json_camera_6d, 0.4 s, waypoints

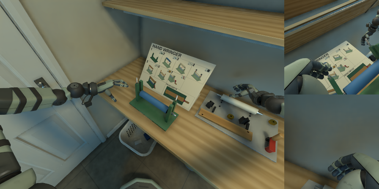R 503 -16 626, -39 11 92, 65 -67 36, 50, tips 12 8 105, 17 71 105, 3 71 105, -11 71 102. L -111 -8 587, 67 46 58, -62 78 11, 81, tips 13 10 103, 18 -89 104, 3 -89 105, -11 -90 102. Base. Camera 605, 0 -67 -74
{"right": {"position": [0.503, -0.016, 0.626], "rotation": [-0.653, -0.733, -0.190, 0.650, -0.671, 0.355], "gripper": 0.050, "thumb": [0.012, 0.008, 0.105], "index": [0.017, 0.071, 0.105], "middle": [0.003, 0.071, 0.105], "ring": [-0.011, 0.071, 0.102]}, "left": {"position": [-0.111, -0.008, 0.587], "rotation": [0.405, 0.435, -0.805, -0.620, 0.777, 0.107], "gripper": 0.081, "thumb": [0.013, 0.010, 0.103], "index": [0.018, -0.089, 0.104], "middle": [0.003, -0.089, 0.105], "ring": [-0.011, -0.090, 0.102]}, "base": [0.000, 0.000, 0.000]}

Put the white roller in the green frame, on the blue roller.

{"right": {"position": [0.620, 0.037, 0.678], "rotation": [-0.643, -0.733, -0.222, 0.637, -0.673, 0.376], "gripper": 0.050, "thumb": [0.012, 0.007, 0.105], "index": [0.017, 0.071, 0.105], "middle": [0.003, 0.070, 0.106], "ring": [-0.011, 0.071, 0.102]}, "left": {"position": [-0.111, -0.008, 0.588], "rotation": [0.405, 0.434, -0.805, -0.620, 0.777, 0.107], "gripper": 0.081, "thumb": [0.013, 0.010, 0.103], "index": [0.018, -0.089, 0.104], "middle": [0.003, -0.089, 0.105], "ring": [-0.011, -0.090, 0.102]}, "base": [0.000, 0.000, 0.000]}
